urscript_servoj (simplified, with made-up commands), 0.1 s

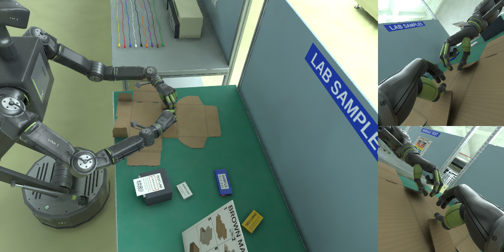R joints 56 28 -69 68 136 -15 -77, 650 -31 46, 42 50 -76, 47 59 65, 17, tips 16 32 122, 23 64 124, 6 64 123, -10 41 62, -21 40 56. L joints 43 9 -15 55 87 -54 -74, 658 47 45, 34 -56 -76, -39 65 -65, 6, tips 17 -41 120, 23 -62 123, 6 -63 122, -10 -40 64, -21 -39 57. Torso joints 374. Base. Camera 531 -946 1117, 15 62 -77, 99 -12 10
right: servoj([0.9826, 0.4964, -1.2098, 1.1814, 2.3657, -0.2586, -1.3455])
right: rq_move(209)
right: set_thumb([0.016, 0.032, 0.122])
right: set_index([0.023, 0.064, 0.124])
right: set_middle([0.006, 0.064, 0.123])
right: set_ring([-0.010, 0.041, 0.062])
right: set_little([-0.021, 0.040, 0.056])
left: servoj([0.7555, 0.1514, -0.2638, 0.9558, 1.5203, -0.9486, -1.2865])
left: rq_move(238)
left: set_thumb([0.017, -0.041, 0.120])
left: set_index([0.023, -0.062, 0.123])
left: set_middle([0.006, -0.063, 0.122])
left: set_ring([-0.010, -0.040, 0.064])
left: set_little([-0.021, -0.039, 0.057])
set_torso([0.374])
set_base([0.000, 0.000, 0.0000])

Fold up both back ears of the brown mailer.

right: servoj([0.9802, 0.4942, -1.2066, 1.1779, 2.3649, -0.2609, -1.3485])
right: rq_move(161)
right: set_thumb([0.015, 0.019, 0.125])
right: set_index([0.024, 0.070, 0.125])
right: set_middle([0.006, 0.070, 0.125])
right: set_ring([-0.010, 0.041, 0.064])
right: set_little([-0.022, 0.039, 0.058])
left: servoj([0.7535, 0.1516, -0.2640, 0.9588, 1.5193, -0.9478, -1.2847])
left: rq_move(166)
left: set_thumb([0.015, -0.020, 0.126])
left: set_index([0.024, -0.071, 0.125])
left: set_middle([0.006, -0.071, 0.125])
left: set_ring([-0.010, -0.040, 0.066])
left: set_little([-0.021, -0.039, 0.060])
set_base([0.000, 0.000, 0.0004])
